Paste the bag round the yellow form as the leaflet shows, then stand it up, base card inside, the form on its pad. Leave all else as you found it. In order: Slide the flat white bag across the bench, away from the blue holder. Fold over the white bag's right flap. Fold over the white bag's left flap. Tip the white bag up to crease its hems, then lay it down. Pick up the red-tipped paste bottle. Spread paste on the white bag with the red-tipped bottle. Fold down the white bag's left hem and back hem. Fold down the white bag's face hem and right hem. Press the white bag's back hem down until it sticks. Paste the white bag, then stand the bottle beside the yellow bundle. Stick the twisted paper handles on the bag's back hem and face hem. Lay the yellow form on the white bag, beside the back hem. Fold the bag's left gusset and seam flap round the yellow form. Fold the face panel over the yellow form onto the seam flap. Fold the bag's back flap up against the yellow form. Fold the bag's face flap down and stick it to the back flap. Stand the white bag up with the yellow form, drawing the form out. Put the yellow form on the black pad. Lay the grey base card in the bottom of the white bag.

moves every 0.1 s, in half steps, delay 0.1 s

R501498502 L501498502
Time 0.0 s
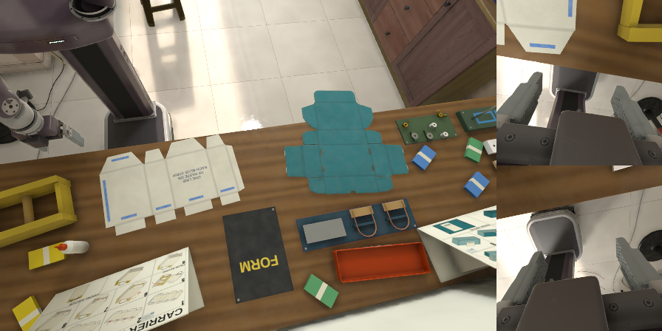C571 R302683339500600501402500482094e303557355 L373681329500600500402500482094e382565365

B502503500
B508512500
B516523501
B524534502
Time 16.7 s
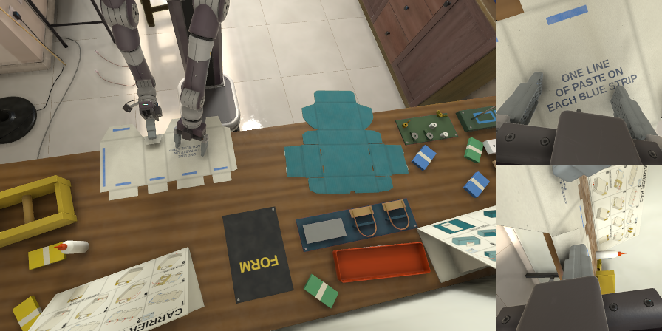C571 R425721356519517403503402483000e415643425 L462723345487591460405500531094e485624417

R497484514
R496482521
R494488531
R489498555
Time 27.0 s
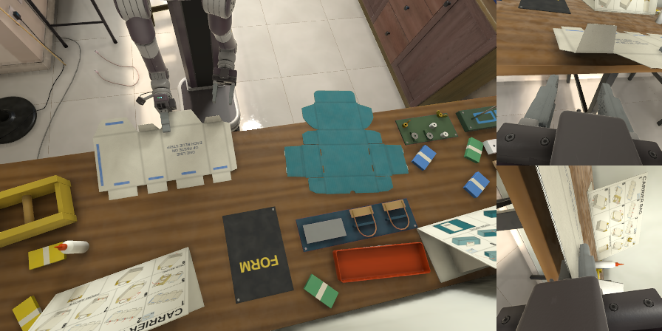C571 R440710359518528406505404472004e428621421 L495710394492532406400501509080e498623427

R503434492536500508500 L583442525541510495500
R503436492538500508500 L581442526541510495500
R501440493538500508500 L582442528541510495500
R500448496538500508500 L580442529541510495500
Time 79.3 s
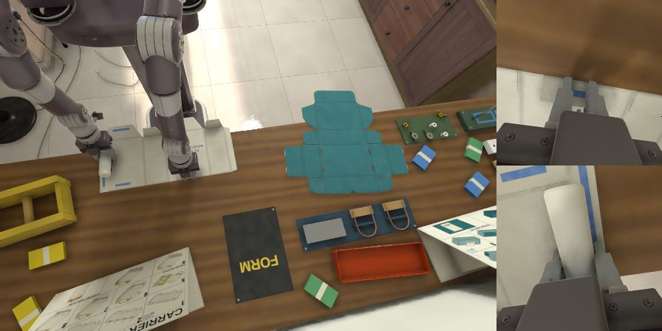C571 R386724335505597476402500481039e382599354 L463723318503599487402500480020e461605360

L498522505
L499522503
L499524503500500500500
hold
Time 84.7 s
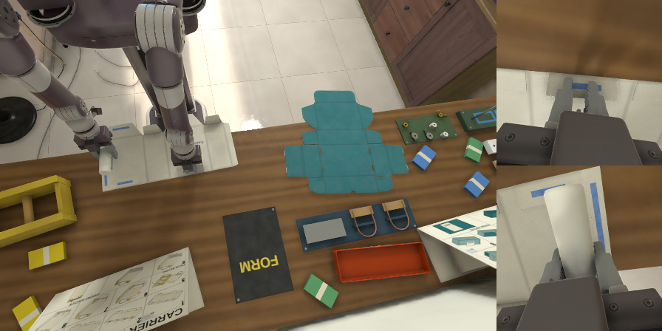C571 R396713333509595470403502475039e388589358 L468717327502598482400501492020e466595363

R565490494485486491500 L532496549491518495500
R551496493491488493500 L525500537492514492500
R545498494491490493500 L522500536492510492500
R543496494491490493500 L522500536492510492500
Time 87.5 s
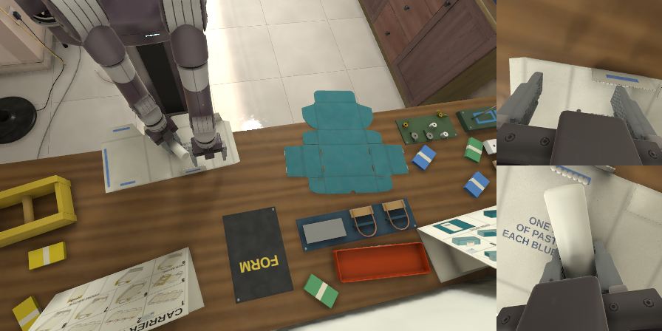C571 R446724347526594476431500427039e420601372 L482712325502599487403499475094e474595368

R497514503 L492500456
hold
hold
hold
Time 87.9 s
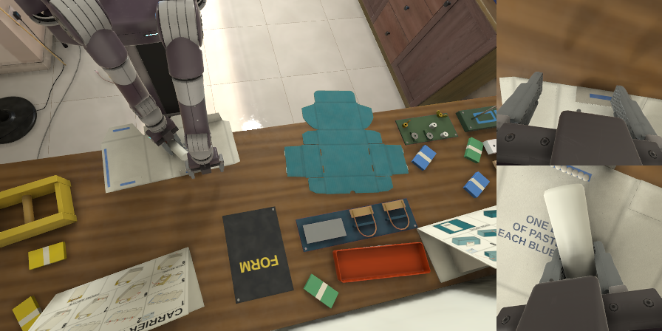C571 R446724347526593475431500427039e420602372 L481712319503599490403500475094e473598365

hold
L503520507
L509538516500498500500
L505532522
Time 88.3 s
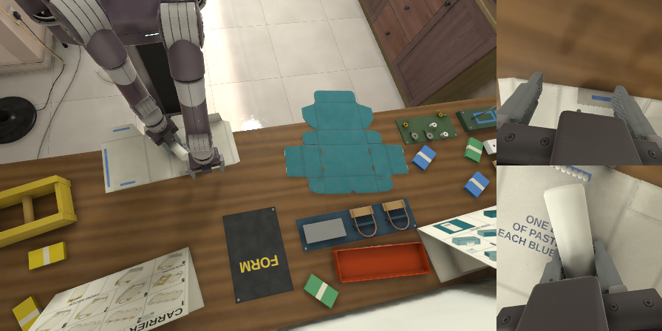C571 R446724347526593475431500427039e420602372 L482717321503599490403500474094e474602365

L497514523
L493508525
L492510523
L493514518
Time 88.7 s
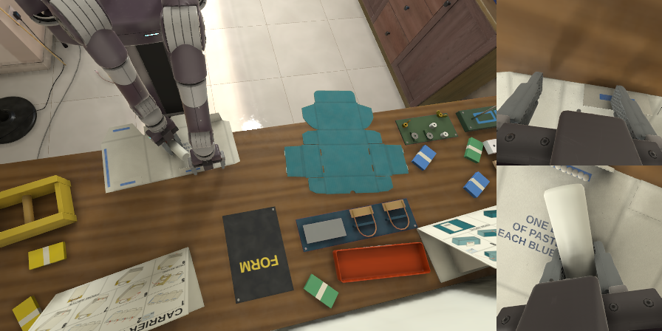C571 R446724347526593475431500427039e420602372 L481720326503599490403500474094e473602366

L494520516
L496522511
L498522505
L501520502501500497500
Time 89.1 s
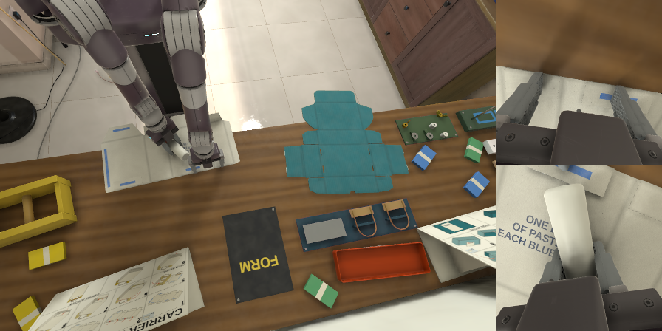C571 R446724347526593475431500427039e420602372 L480724328503599490403500474094e473605366

L501522502500500496500
L501524502
hold
hold
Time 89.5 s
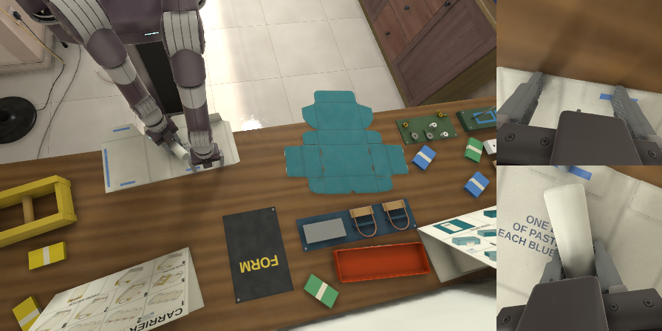C571 R446724347527593475431500427039e420603371 L480724328503599490403500474094e473606366

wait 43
L503524501
hold
hold
hold
hold
hold
hold
hold
hold
hold
hold
hold
L502490504
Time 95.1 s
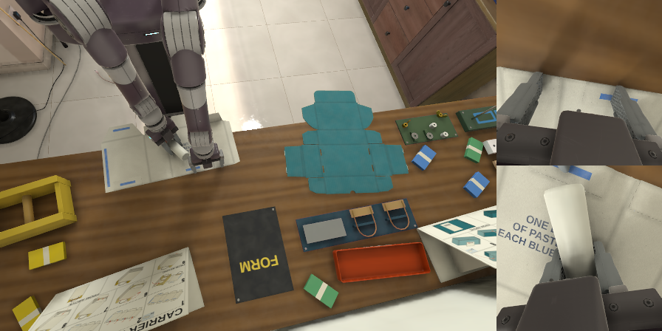C571 R446724347527593475431500427039e420603372 L480724328503599490403500474094e473606366

L504462509498500496500
L512452528487512495500
R498506501 L518464553478524494500
R500486500 L518482557478522494500e517472545
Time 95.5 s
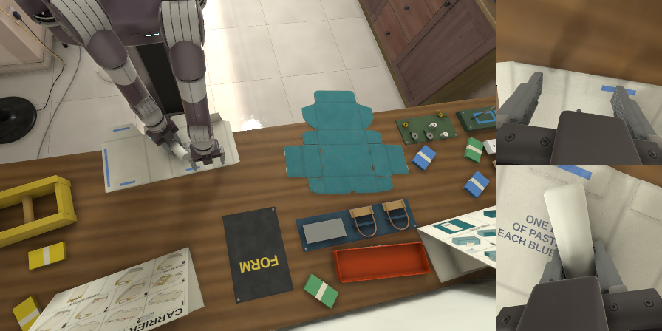C571 R446724347526593475431500427039e420602372 L482717332505599484402501480094e475595370

R504464498 L519494549481516491500e510492548
R507446495 L520498546482514488500
R520448485492500492500 L517500549485518491500
R556458458476498474500 L513504555488524503500
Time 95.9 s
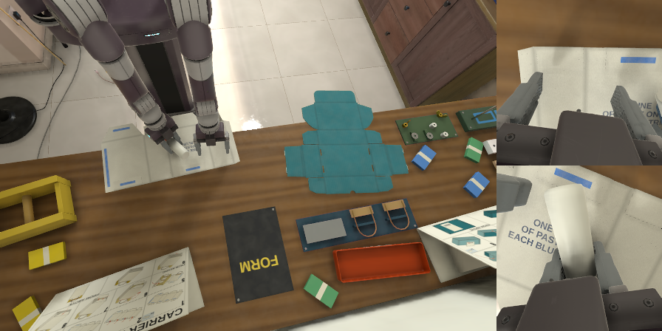C571 R447716346527593475431500427039e419594373 L486716343507595469400505494094e478594379

R591466433459496456500 L507508551490526511500
R607472424455496450500 L503514533494516511500
R590478435462498458500 L500520515498506505500
R546488465478500475500 L498522505
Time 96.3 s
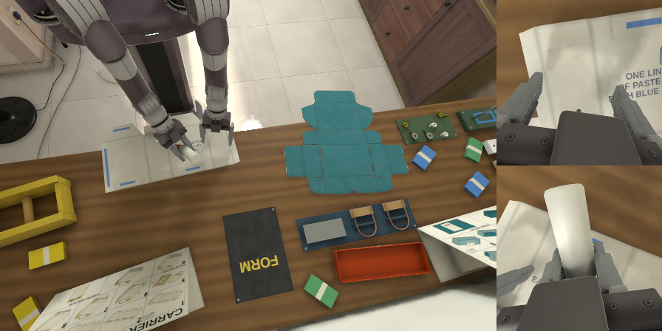C571 R467710331552571453433500426039e421604373 L488718352497593462400500508094e487596382

R509494492 L497522503
L497522503
L499518503
hold
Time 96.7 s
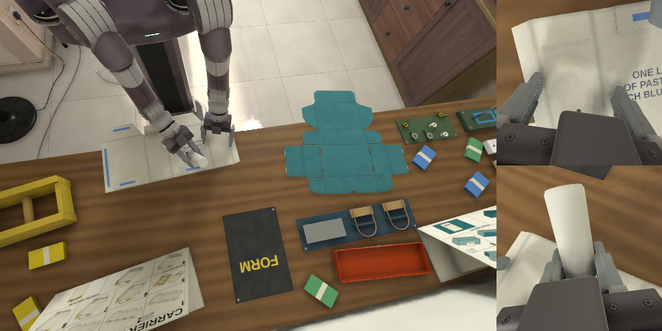C571 R470709329557564448433500426039e421606373 L488723352496593462400500509093e487601381

L498506501
hold
hold
hold
R525510476497502497500 L498508501
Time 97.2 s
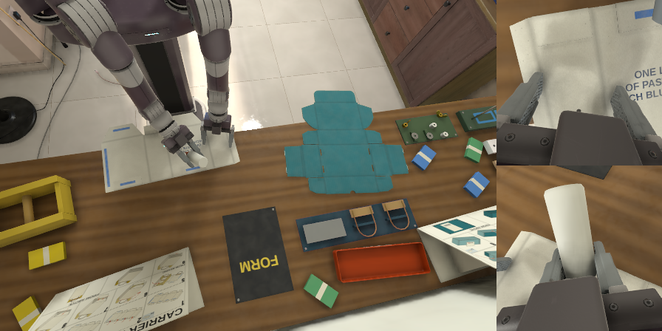C571 R470709329557564448433500426039e421606373 L488723352497593462400500509093e487601381

R549522453492504492500 L500510500
R552526449492504491500
R543522458494502492500
R528522475496502495500
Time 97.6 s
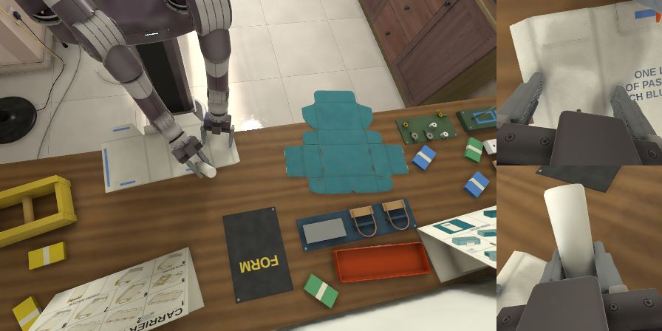C571 R480714318559558444431500427039e423618371 L488723352497593462400500509093e487601381

R511520491
R502512499
hold
R490500498
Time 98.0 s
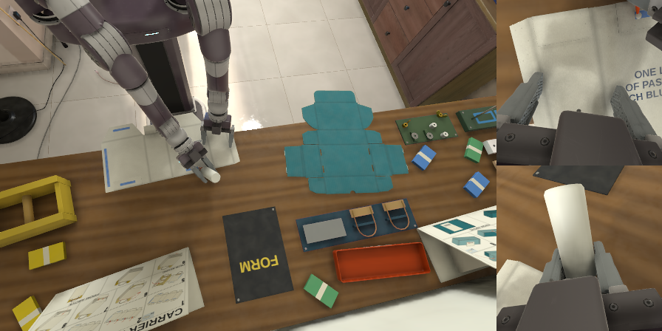C571 R482717317559557443431500428039e424623371 L488723352497593462400500509093e487601381

R482500495
R480500493
R480500493
R478500494
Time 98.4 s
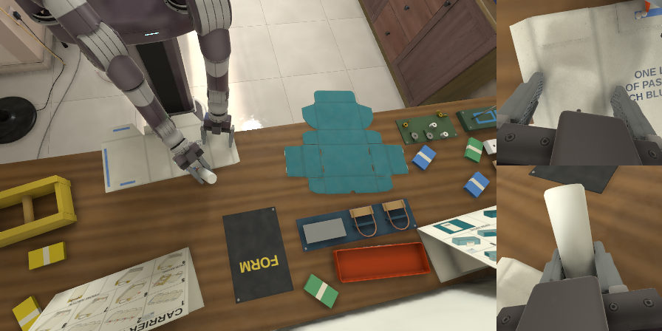C571 R478717316559557443431500428039e422622370 L488723352497593462400500509093e487601381

R478500494
R480500493
R480500493
R478500494
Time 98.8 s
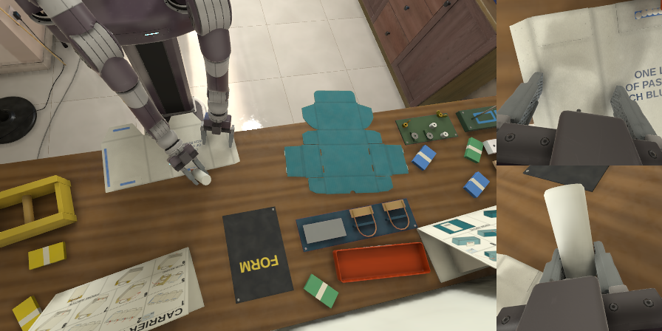C571 R473717314559558443431500428039e419621368 L488723352497593462400500509093e487601381

R481500495
R488500497
R495498498
R499490498
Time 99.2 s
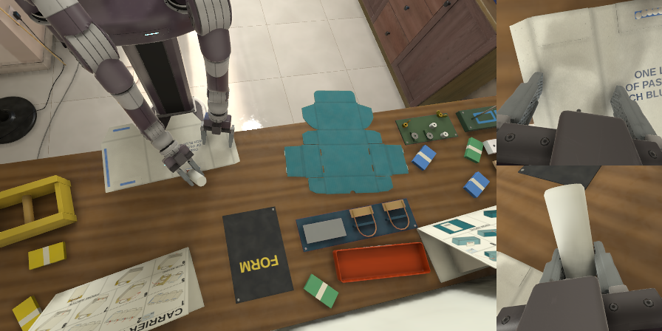C571 R470717314559558443431500428039e418620367 L488723352497593462400500509093e487601381

R492482497500502500500
R459486485500514500500
R424494474500528500500
R401498467500536500500
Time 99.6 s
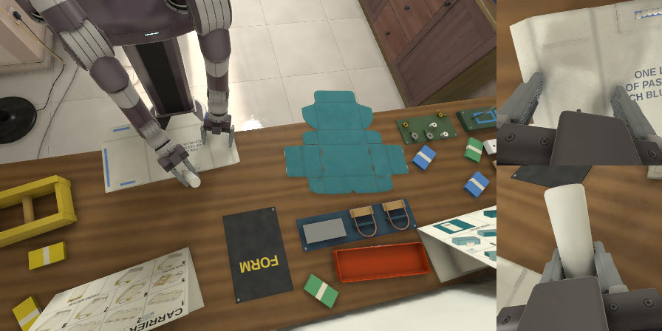C571 R461715311553558438424500436039e415617365 L488723352497593462400500509093e487601381

R393500463498538501500
R391500464498538501500
R389500465500540500500
R389500465500540500500
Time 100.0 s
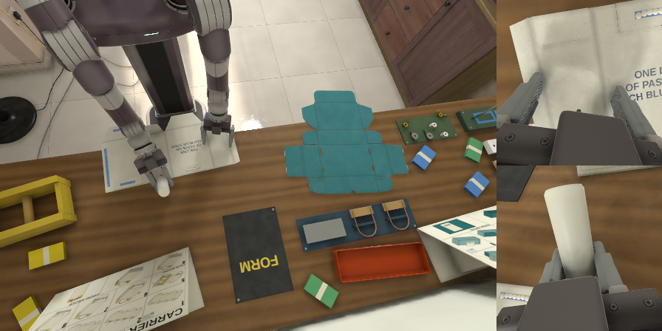C571 R437715304534557425409501459039e408615362 L488723352497593462400501509093e487601381

R387500466498538501500
R400500469498536501500
R415502475500532500500
R451508486500518500500
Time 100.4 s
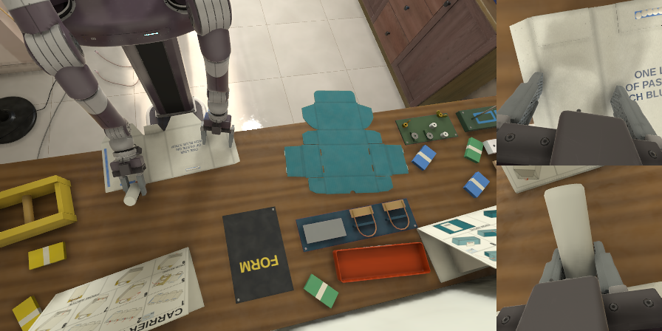C571 R415715297513557419401501484039e401615358 L488723352497593462400501509093e487601381

R482514495
R497510499
R500502500
R493500499
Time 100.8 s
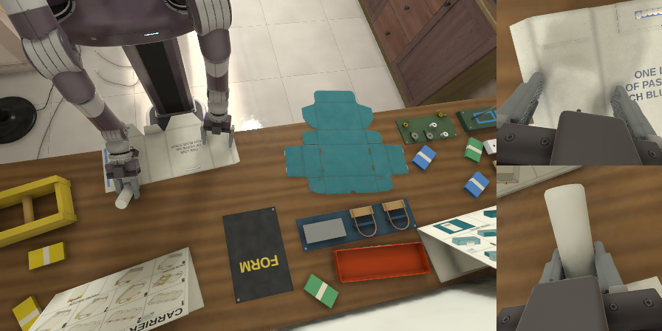C571 R413717297511557419401501487039e400617358 L488723352497593462400501509093e487601381

R483500496
R478498494
R478498494
R480498493498500501500
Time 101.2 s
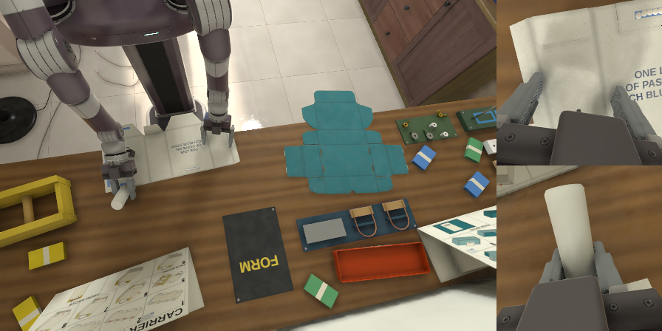C571 R409717296511557419401501486039e397617356 L488723352497593462400501509093e487601381

R480498493
R478500494
R479500496
R479500496
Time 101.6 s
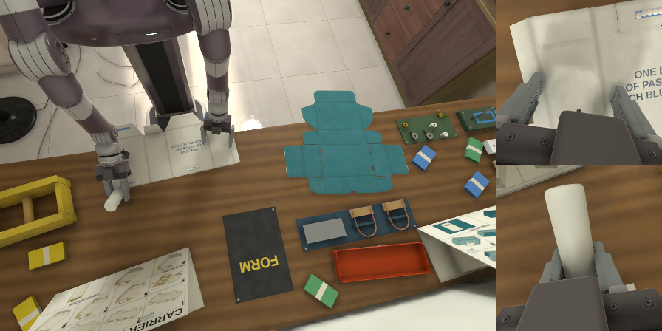C571 R404717294511557419401500487039e393617355 L488723352497593462400501509093e487601381

R481498495
R488498497
hold
R500490500
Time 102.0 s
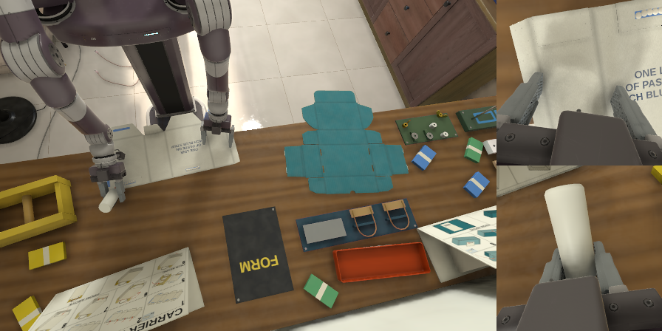C571 R401717294511557419401500486039e391617354 L488723352497593462400501509093e487601381

R501482502
R501486502
hold
R502498499
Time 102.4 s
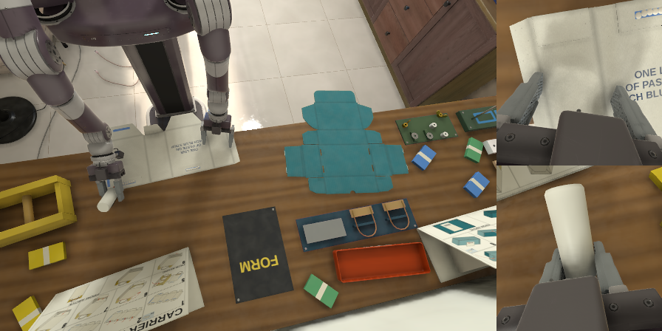C571 R401715294511557419401500487039e391614355 L488723352497593462400501509093e487601381

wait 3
R503498501
hold
R502498499
hold
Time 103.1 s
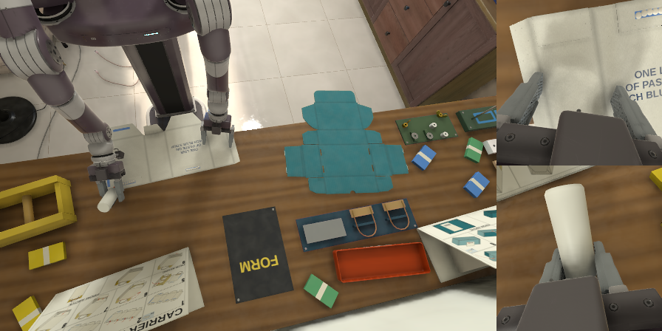C571 R402715294511557419401500487039e391614355 L488723352497593462400501509093e487601381

hold
hold
R456504495501512502500
R419508489501522502500
